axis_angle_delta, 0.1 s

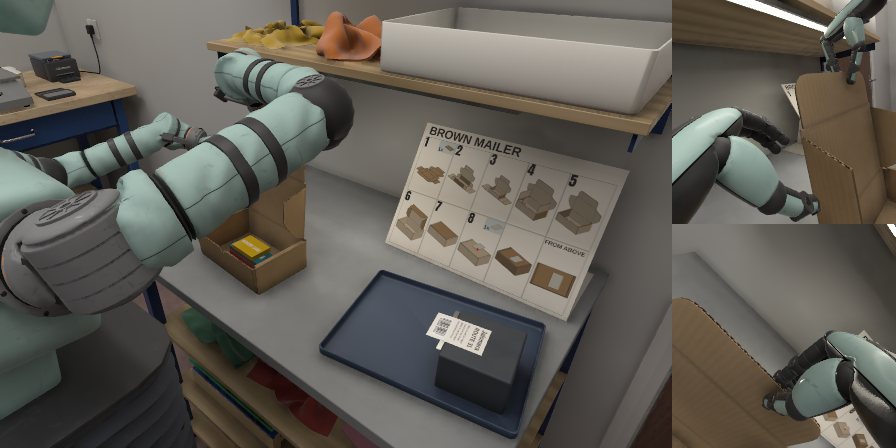R 570 -3 1050, 0 0 -100, 99 -10 0, 0, tips 13 30 105, 18 43 106, 3 43 106. L 567 152 974, -8 -77 -63, -79 43 -44, 57, tips 13 -6 105, 18 -75 106, 3 -75 105. Base. Camera -60 -647 1415, 66 53 -52, 62 -78 -1

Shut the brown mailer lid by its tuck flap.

right position: 0.0 0.0 0.0; rotation: 0.98 0.05 -0.21 0.1; gripper: 0.1; thumb: 0.3 2.3 -1.1; index: -0.2 -1.8 -0.8; middle: 0.1 -0.8 -0.5
left position: -0.5 -1.2 0.2; rotation: 0.06 -0.76 -0.65 3.5; gripper: 6.1; thumb: 0.0 0.3 -0.1; index: 0.0 -0.2 0.0; middle: 0.0 -0.2 0.0
base: 0.0 0.0 0.0
